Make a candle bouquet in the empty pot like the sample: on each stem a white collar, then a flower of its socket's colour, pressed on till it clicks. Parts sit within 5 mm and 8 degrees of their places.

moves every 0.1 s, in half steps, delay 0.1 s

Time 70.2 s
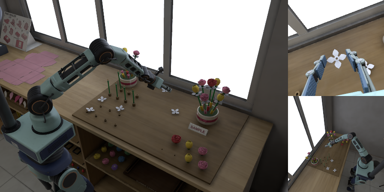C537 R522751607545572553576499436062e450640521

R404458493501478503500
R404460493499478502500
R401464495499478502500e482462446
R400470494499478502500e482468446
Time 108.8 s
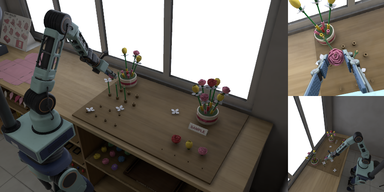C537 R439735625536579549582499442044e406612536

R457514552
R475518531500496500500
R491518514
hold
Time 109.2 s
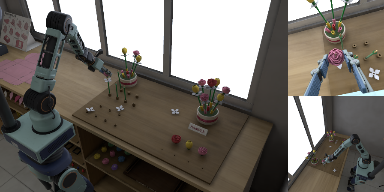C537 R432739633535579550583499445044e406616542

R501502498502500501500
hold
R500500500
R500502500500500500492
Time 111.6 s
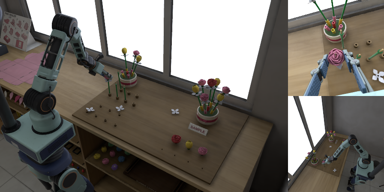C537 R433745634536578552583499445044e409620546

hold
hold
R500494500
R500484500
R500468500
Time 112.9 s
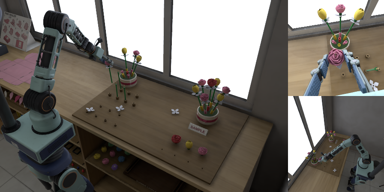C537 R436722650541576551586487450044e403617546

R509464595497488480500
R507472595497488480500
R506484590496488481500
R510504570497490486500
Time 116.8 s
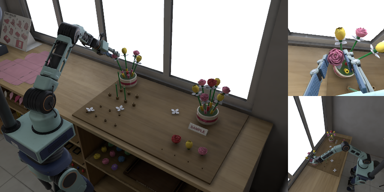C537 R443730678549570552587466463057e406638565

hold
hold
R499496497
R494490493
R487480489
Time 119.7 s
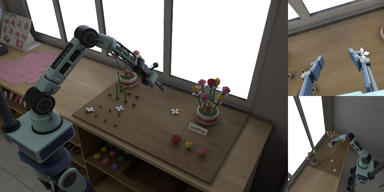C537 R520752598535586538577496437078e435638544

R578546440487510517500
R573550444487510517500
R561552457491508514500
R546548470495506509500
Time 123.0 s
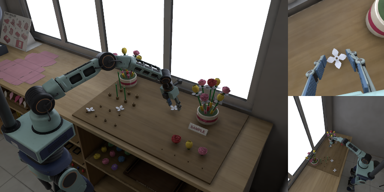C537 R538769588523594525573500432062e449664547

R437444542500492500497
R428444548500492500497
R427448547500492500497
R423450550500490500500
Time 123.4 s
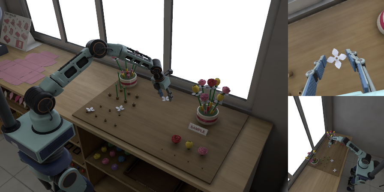C537 R525759597523594527577500436062e437649552

R421454551500490500500
R423454550500490500500
R421456551500490500500e440460518
R420456553500490500497e438464517
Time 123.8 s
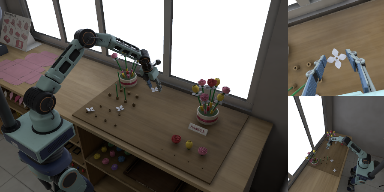C537 R507748608521593529581499442062e424638555

R420460553500490500500
R420460553500490500497
R420462553498490499500
R420464553500492500500
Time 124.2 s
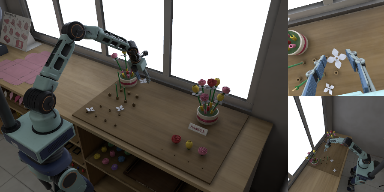C537 R487739621520593530586498449062e412631557

R417466554500492500500
R417466554500490500500
R415470555500490500500
R415474555500490500500
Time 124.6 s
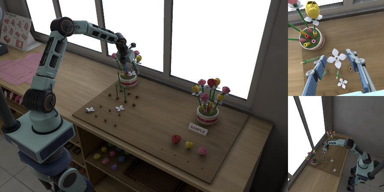C537 R471732631519593532589498454062e400626558

R417478554500490500500e451494511
R422484554500490500500e453498512
R436498544500492500500
R452510535502494501500
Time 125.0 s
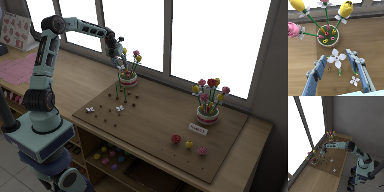C537 R453730643517593532592497461062e390626560

R473516522
R488516508
R497510501
hold
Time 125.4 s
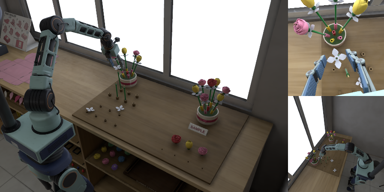C537 R451732645516593533592498461062e389627561

R500500500
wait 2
R500504500
R500508500
R502512501
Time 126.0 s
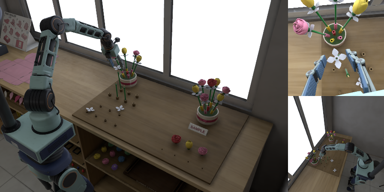C537 R451733645516593533592498461062e390627562

R502512501
R500510500
R500510500
R502510501
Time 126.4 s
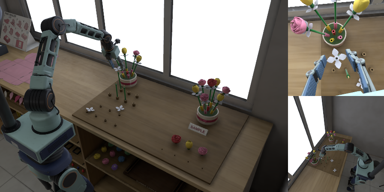C537 R451735645516593533592498461062e390628562

R504512501
R504510501
R505508504
R507506505
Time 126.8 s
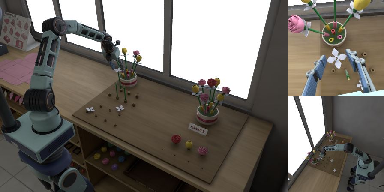C537 R451737645516593533592498461062e391630563

R507508505
R505508504
R503508503
hold
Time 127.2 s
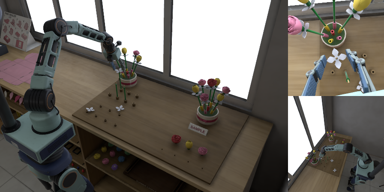C537 R453739646516593533592498461062e392631564

hold
hold
R502500501500500500513
hold
hold
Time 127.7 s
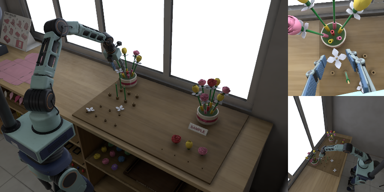C537 R453739646516593533592498461065e392631565

hold
hold
hold
R498496499
R499486497
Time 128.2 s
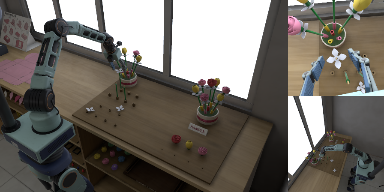C537 R453739646516593533592498461075e392631564

R501474492501502498500
R505466482501504498500
R514466464505510498500
R529476440510518495500
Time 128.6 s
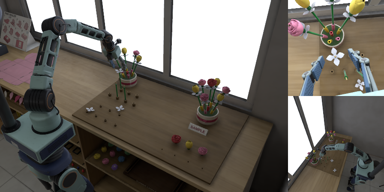C537 R454733642519592535591497458075e391626560

R543488420512522492496
R553496407512526490500
R551504404514528490500
R554508403512528490500
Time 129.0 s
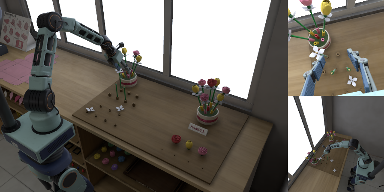C537 R464731623532586539581497441071e392616549

R555512401511526489500
R555516399510526491500
R555516401508524490500
R556516404507522492500
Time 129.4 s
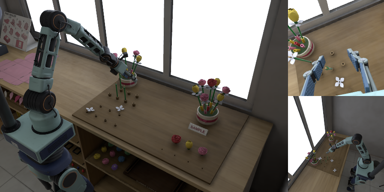C537 R476734602546580539568497427071e404611535

R557516402507520492500
R554518403505518493500
R553520407504518495500
R553522405504516495500
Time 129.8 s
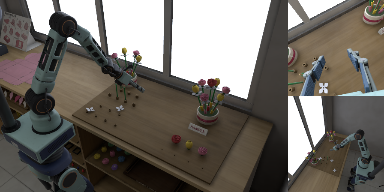C537 R488738581555575535556497417071e417611523

R555522405503512497500
R553522405501510496500
R553524407501510498500
R555526405500508500500
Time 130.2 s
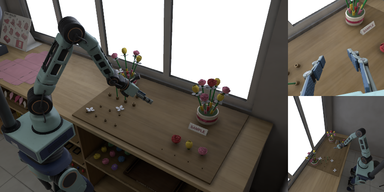C537 R500743560560573532549497413071e427614511

R555528405501506503500
R554528407501504503500
R554530407499502504500
R556530410498502506500
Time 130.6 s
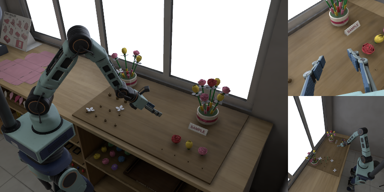C537 R514750538559575530547499412071e437619497

R555532412500500506500
R555534412500498506500
R555540416498500506500
R551544434498500506500
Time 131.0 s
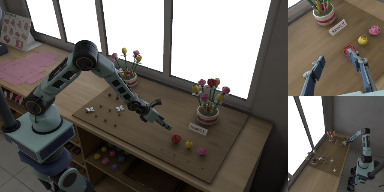C537 R525757522555578530547500412071e444628479

R540542455
R526532476499500502500
R512518492
R504508500500500500500
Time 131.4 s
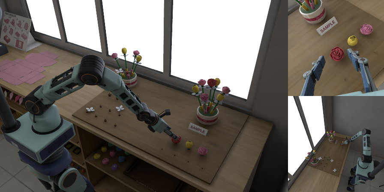C537 R532764515554579529547501412071e449637472

hold
hold
hold
R503508503
R507520505
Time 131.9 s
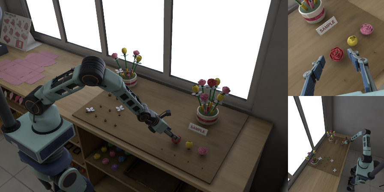C537 R532765515554579530547501412071e449637472

R512534507
R516542508
R515544510
R514538508
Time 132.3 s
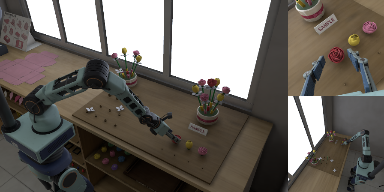C537 R535773517553579530547501412071e454645474

R511526506
R507516503
R504508501
hold
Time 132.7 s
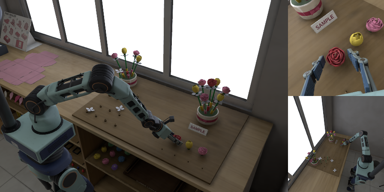C537 R537777518554579530547501412071e457649475

hold
R499498502500500500479
hold
R500500500
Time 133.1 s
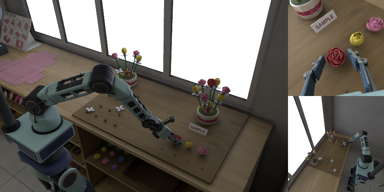C537 R537777518554579530547501412061e457648475

hold
hold
hold
R500492500498500499493
R498482499
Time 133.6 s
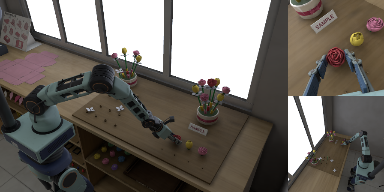C537 R537777518554579529547501412052e457648476

R495466507500498500500
R490456515
R478448536500494500500
R465448557500488500500
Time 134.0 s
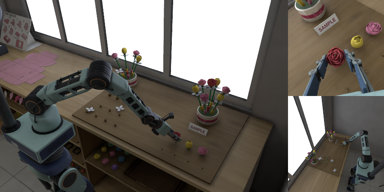C537 R535769521553579530548500413051e453640477

R456450571502486501500
R450454580502484501500
R447458583500482500500
R445460584499482502500
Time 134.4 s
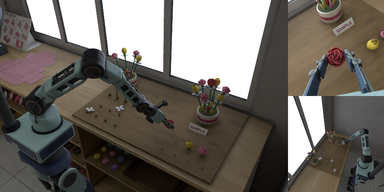C537 R525759536550579536558501418051e447631484

R444460586499484502500
R446462586500484500500
R446464585500484500500
R446464586502484501500
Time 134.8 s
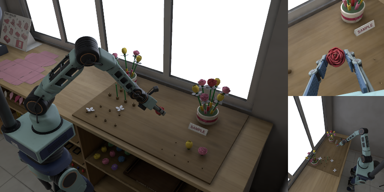C537 R512750555545579541568500426051e441623493

R446466586502484501500
R445468584500484500500
R444468586500482500500
R444468586500482500500
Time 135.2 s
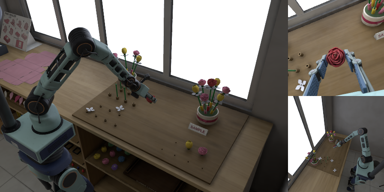C537 R500743573539579546576500435051e435618502

R446470586499484502500
R443472588499484502500
R443472588502484501500
R444472586502484501500
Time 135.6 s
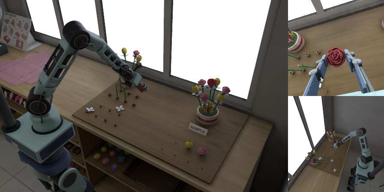C537 R487736592533580550584500445051e429615510

R443474588500484500500
R445476588500484500500
R443476588500484500500
R443478588502484501500
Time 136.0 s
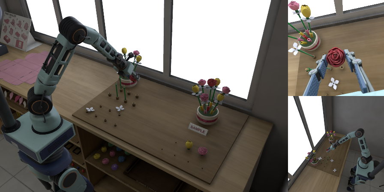C537 R475731612526580554590501456051e424614520

R443480588502484501500
R442482589500482500500
R441486589500482500500
R445492584502486501500
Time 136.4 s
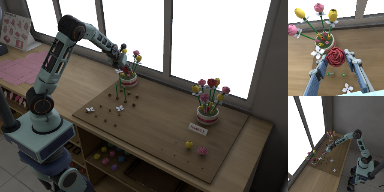C537 R462726631519580557595501467051e422616529

R454502570502488501500
R465512553500490500500
R482516530
R491516512
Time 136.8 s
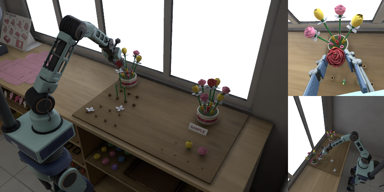C537 R453728645514580558597501475051e421620537

R497510501503498499500
hold
R500500500500500500500
hold
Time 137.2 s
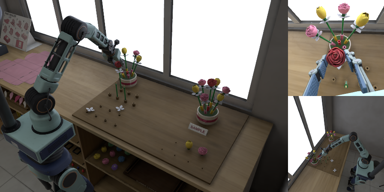C537 R452729645514580559597501476052e422621537

hold
R501500498
R501504498
R501508498
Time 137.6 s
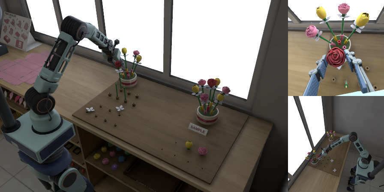C537 R452729645514580559597501476052e422621537

R503510499
R503510499
R500510500
R500510500
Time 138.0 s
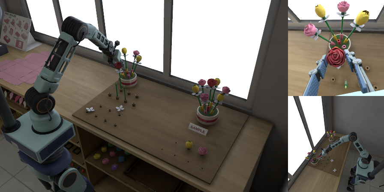C537 R453732645514580559597501476052e422622538

R500510500
R498512499
R498512499
R500512500
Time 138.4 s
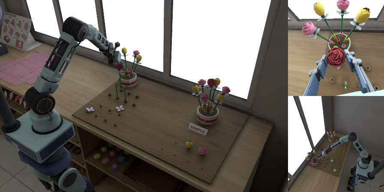C537 R452734645514580559597501476052e423623539

R500512500
R501516498497500501500
R501520498
R501526498
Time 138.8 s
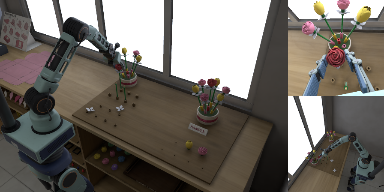C537 R452735645514579559597501476052e423623540

R499530497
R498534495493500502500
R498538493
R501502503500500500500
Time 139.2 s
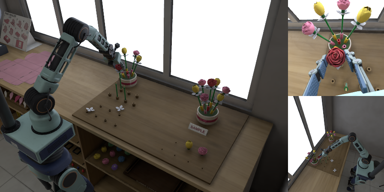C537 R452735646515579560597500476052e423623541

R501502503499500502504
hold
hold
R498502499
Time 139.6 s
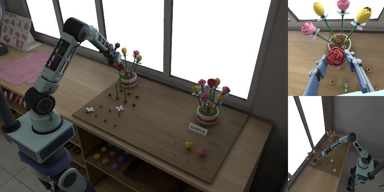C537 R453735646514579560597501476052e423623540

hold
R500500500
R500492500
R500480500
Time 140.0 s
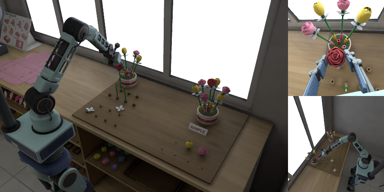C537 R453735646514579560597500476052e423623540

R500464500
R501454503
R502446505
R506440513502504501500
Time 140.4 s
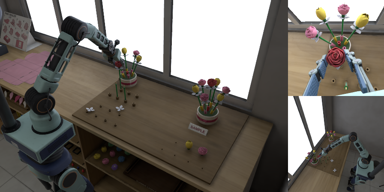C537 R453727647514579560597501476052e421620536

R512432526503508499500
R517430539501512498500
R524432554501514498500
R528438566501516498500
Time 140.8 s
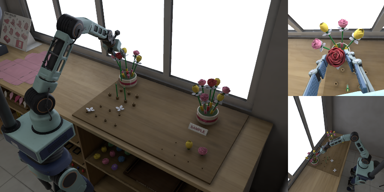C537 R456712653519578559595500469052e416618539

R531456572503516499500
R529476571503516497500
R524500554501512496500
R516514536503508499500
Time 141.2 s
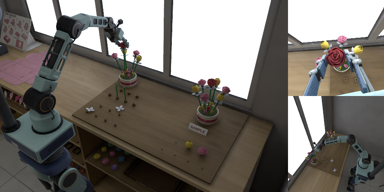C537 R462704668526578556591500458052e413626551

R508520518503504499500
R505516504
R500508500
hold
